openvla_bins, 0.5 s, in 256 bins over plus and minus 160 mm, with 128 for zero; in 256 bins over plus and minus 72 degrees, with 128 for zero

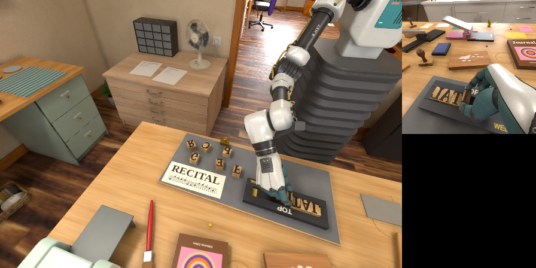R 252 177 540, 57 72 39, -36 65 -67, 17, tips 15 25 124, 16 68 125, 7 45 63, -10 43 56, -22 42 51. Base. Camera 559, 2 -71 -70

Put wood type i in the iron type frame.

129 135 134 128 128 128 5 128 128 128 128 128 128 128 128 128 128 128 128 128 128 128 128 128 128
